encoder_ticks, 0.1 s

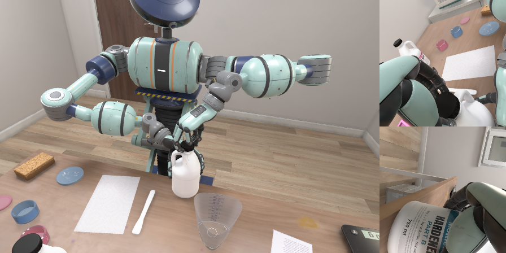R joints 78 14 -103 118 8 -40 3, 418 189 824, 77 40 -50, -46 89 0, 84, tips 15 -4 125, 21 95 126, 4 97 125, -12 96 121. L joints 129 69 -118 133 -87 50 -162, 429 195 953, 2 -2 -100, -69 72 -3, 38, tips 15 -21 124, 24 -75 125, 6 -73 126, -10 -44 55. Torso joints 284. Camera 943 304 1348, -83 -17 -53, -23 97 5
2933,2208,873,3391,2143,1594,2083,84,15,-4,125,21,95,126,4,97,125,-12,96,121,3515,2838,702,3559,1061,2616,204,38,15,-21,124,24,-75,125,6,-73,126,-10,-44,55,284

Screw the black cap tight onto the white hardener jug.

2932,2209,873,3391,2141,1595,2083,69,15,28,125,21,77,126,4,86,125,-12,91,122,3526,2831,699,3585,985,2640,350,38,15,-21,124,24,-75,125,6,-73,126,-10,-44,55,284
